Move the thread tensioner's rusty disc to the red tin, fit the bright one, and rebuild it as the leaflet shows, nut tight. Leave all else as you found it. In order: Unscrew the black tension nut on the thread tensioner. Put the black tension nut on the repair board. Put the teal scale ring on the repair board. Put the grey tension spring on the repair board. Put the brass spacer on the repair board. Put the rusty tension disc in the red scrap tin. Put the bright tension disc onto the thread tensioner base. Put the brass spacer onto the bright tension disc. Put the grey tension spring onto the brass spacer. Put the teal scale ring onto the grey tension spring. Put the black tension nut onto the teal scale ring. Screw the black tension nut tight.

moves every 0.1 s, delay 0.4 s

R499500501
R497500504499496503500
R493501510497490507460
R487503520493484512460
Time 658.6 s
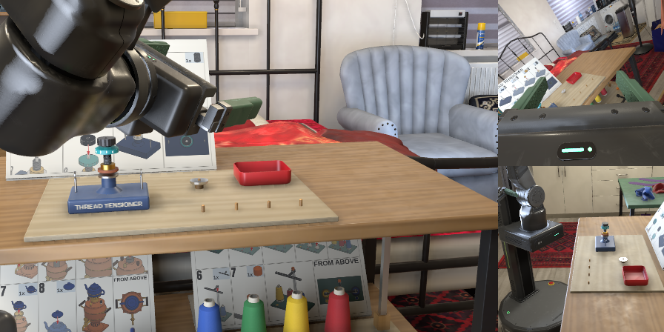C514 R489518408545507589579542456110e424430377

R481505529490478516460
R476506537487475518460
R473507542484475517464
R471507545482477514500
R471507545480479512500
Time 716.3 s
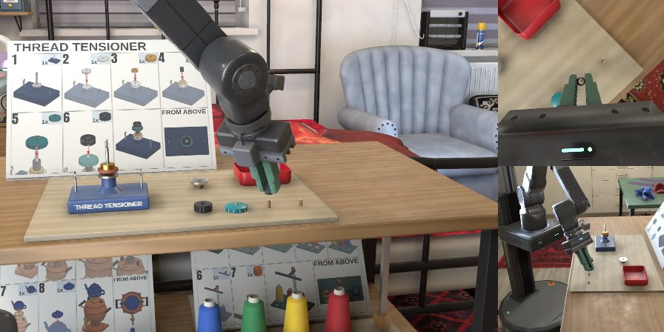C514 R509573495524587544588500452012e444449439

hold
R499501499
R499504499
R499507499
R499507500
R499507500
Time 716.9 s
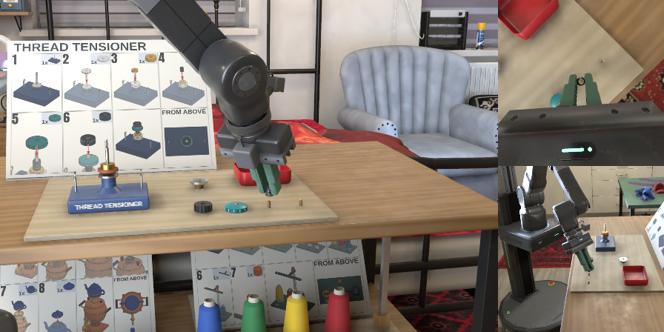C514 R510573495524587544587500451012e445449440

R499507500
R499505499
R499502499
hold
hold
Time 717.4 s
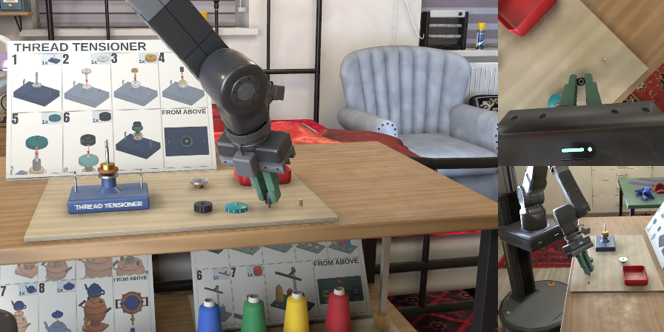C514 R509577495524587544587500451012e446451441

hold
hold
R498500499
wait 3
R499500500500500500510
R499500500500500500508
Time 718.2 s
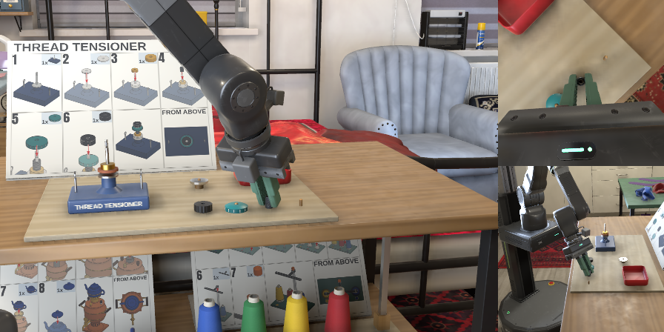C514 R509578495525586544587500451012e447452442

hold
hold
hold
R499498499
hold
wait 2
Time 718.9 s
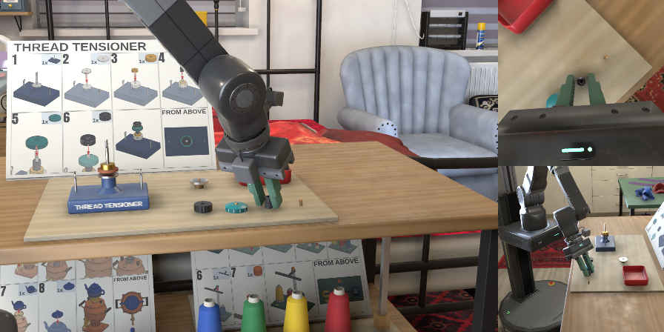C514 R509579495525587544587500451020e447452442

R499489500
R498479500
R494475500500498500500
R489476500500497500515
R479476501501495500500
R469477502501493500500
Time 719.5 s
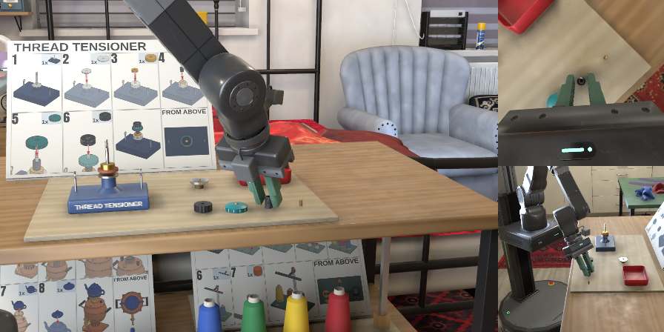C514 R509577495524587544587500451020e446451441

R461477503500493500500
R456477503500493500500
R453478503500493500500
R453480503500493500500
R453482503500492500500
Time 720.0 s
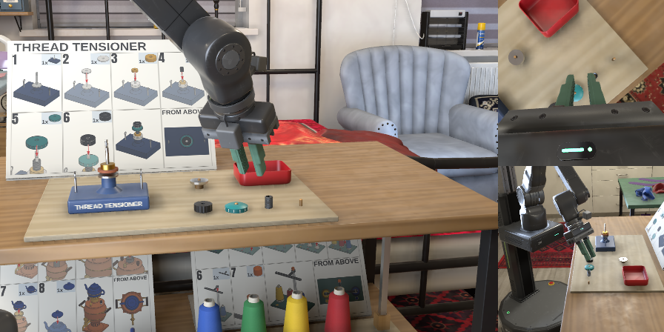C514 R500564496521586546591500458020e437443435

R454484502500492501500
R454486502500493501500
R454487503501493500500
R454490503501493500500
R456494502500493500500
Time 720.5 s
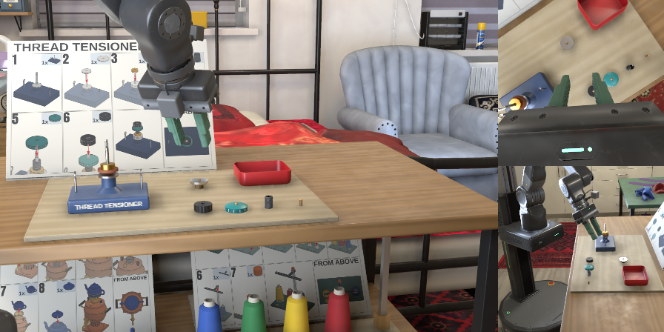C514 R475552498515586549596500471035e420434426

R464498502500493501500
R473501502501493501500
R483504501501494500500
R491507500500496500500
hold
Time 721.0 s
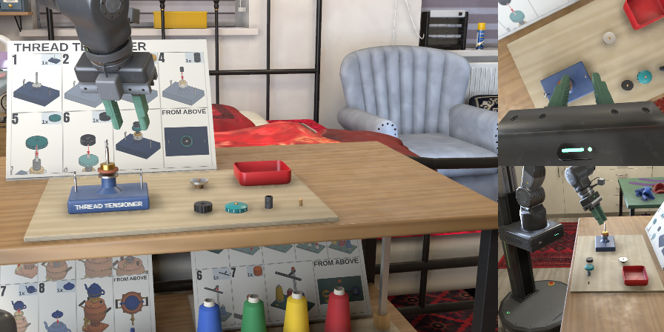C514 R450547500509586550599499484035e407429418

R499502500
hold
hold
R500499499
hold
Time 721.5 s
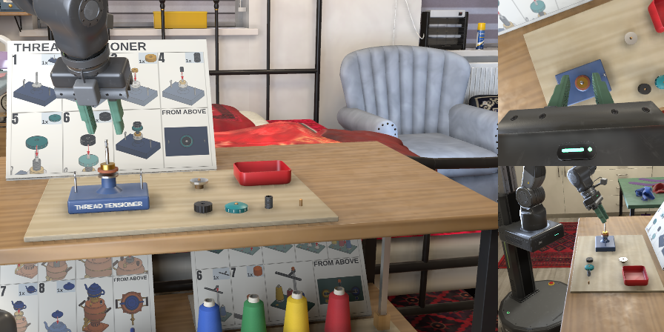C514 R442549501504586551600500492035e406429418

hold
R501499499
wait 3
R499510500
R499520500
R500523500
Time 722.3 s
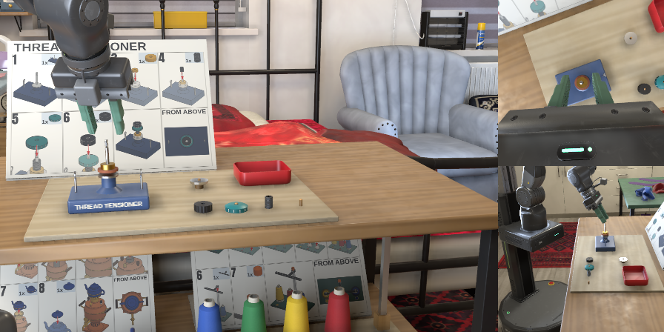C514 R442549501504586551600500492035e406429418

R500522499
R500519499
R500514499
R500508500
R500504499
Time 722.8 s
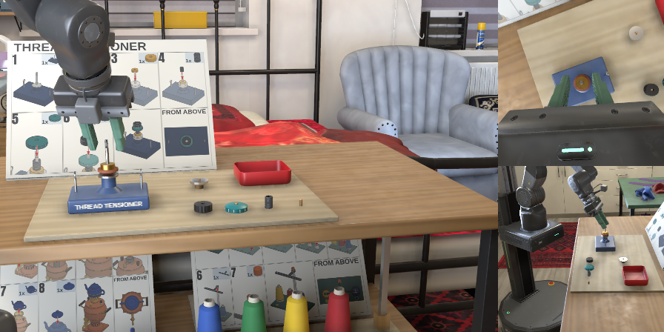C514 R442557501504586551600500493035e408431424

R500501499
hold
hold
R500499500500500500465
hold
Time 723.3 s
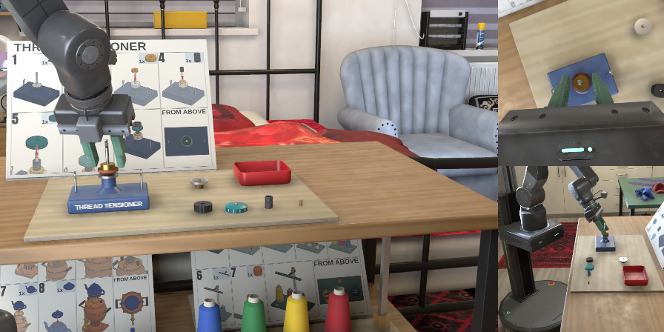C514 R442563501504586551600500492035e410434430

hold
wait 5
R499486499
R499472499
R500467499
R501469499
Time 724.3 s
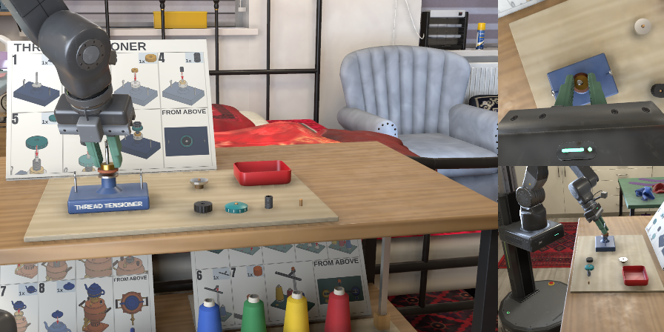C514 R442563501504586551600500492022e411434430

R505475499500501500500
R511482499500503500500
R521488500500505500500
R531493500500506500500
R540498499500507500500
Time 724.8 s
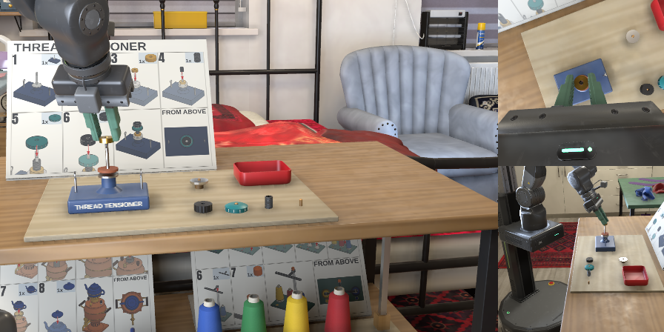C514 R442550501504586551600500492022e406430419

R546502499500507500500
R548506499500507500500
R548510498500508499500
R548513498500508499500
R548515498500507499500
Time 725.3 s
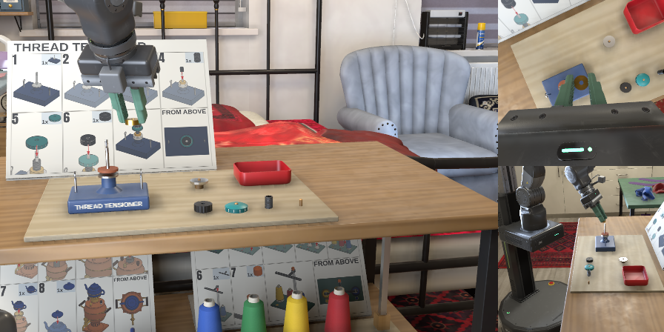C514 R456544500508586551599501483022e409430418

R548517498500507500500
R547519498501507500500
R547520498501507499500
R547520499500507499500
R547521499500507499500
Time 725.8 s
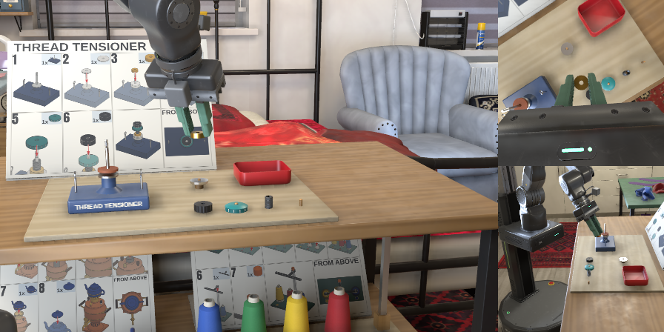C514 R483550500515586549595500470022e423435427

R544521498500507499500
R536520498500507500500
R527518498500507500500
R517517498500506499500
R508515499500504499500
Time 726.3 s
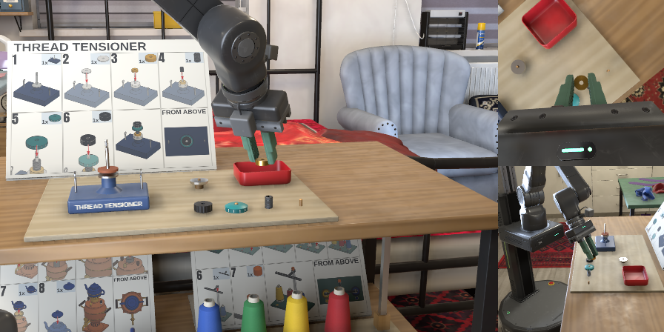C514 R509562499521586547591501458022e441446436

R502508500
hold
hold
hold
hold
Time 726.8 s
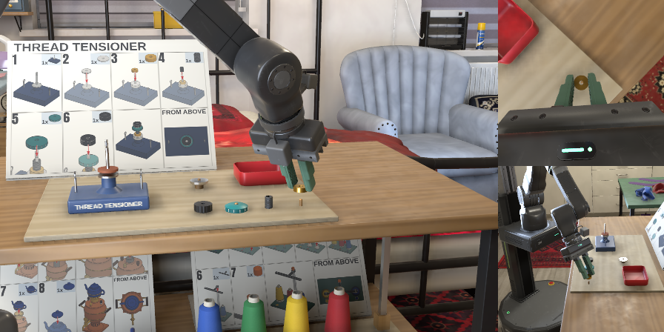C514 R523573498527586544585500448022e451454441

hold
R498499500
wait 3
R499503499
R499506499
R499507499
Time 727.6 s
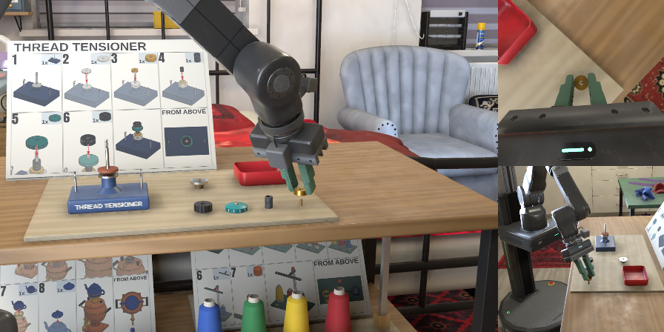C514 R523573498527586544585500447022e451455442

R499506499
R499507499
R499507500
R499504500
hold
hold
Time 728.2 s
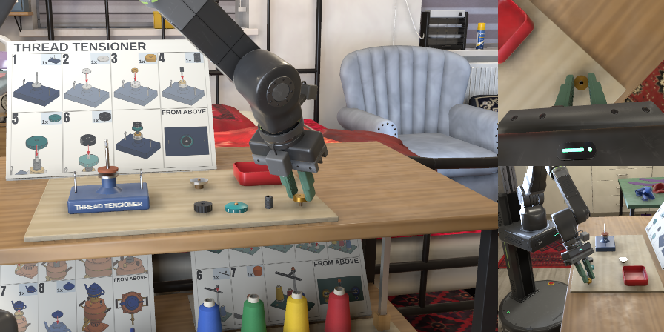C514 R523577498527586544585500447022e453456443

R499500499500500500510
R499500499500500500509
hold
hold
hold
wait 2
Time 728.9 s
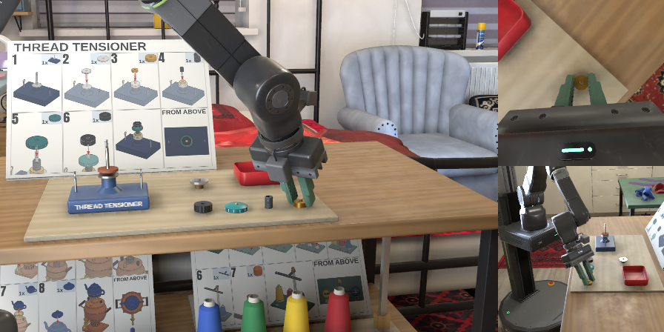C514 R523579498527586544585500447022e454457443

hold
R499491500
R498484500
R494479500500498500500
R488478500500497500514
R478476500500495500500
R468476501501493500500
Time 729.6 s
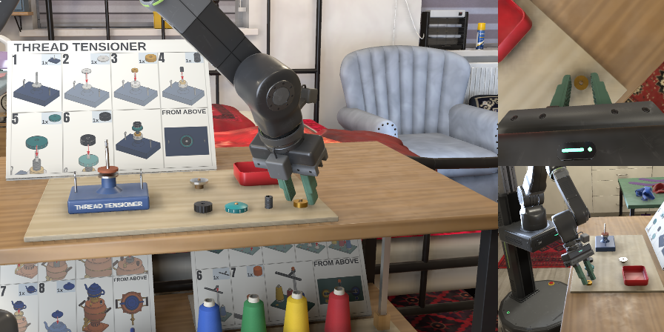C514 R523577498527586544585500447031e453457443

R459476501501493499500
R453477500500493500500
R451478501500493500500
R451480501500493500500
R451481501500493500500
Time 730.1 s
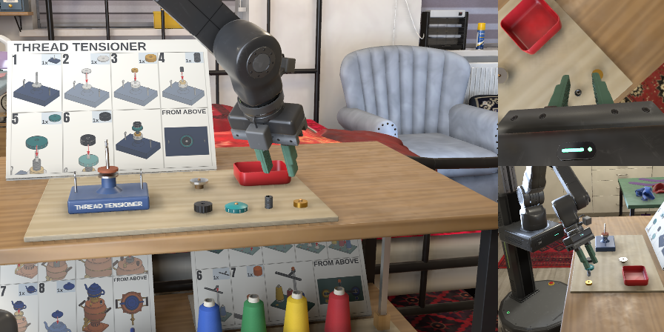C514 R512564499523585547589501455044e444448438

R452482501501493500500
R452484500501493500500
R451485500500493501500
R451487500500493501500
R452490500500493500500
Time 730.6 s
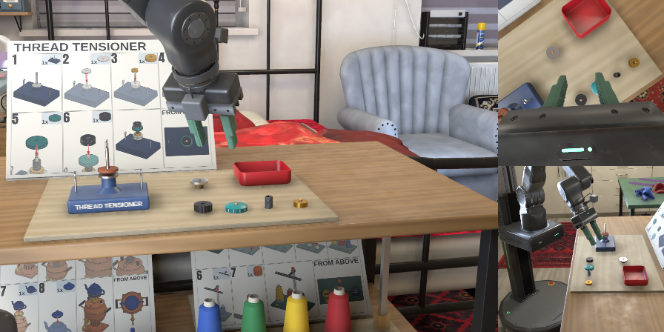C514 R485553500517585550594500467045e427437430

R452493501500493500500
R454496501501493500500
R462499500501493501500
R471502500500493501500
R483506500500494500500
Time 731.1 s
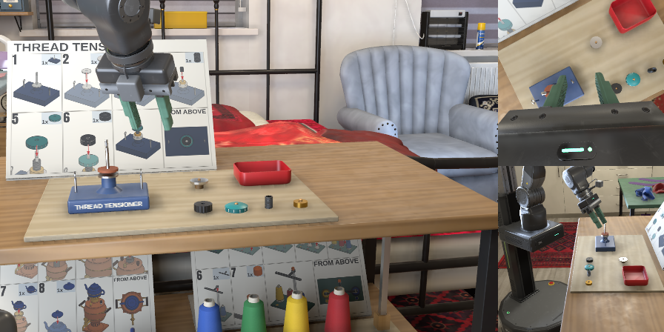C514 R458547500511585552598500480045e412431420

R491508500500496500500
R496506499
hold
hold
hold
